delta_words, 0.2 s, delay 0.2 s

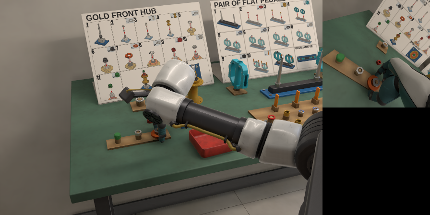R -24 450 656, 0 100 0, -26 0 97, 24, tips 15 19 124, 15 72 125, 6 45 66, -10 41 59, -22 41 54. Base. Camera 458, -2 50 87, 100 4 0

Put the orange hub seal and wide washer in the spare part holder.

R up 22 tipaway 0 open 4t500497500i500505500m500499503r500500502l500500502 B500500500
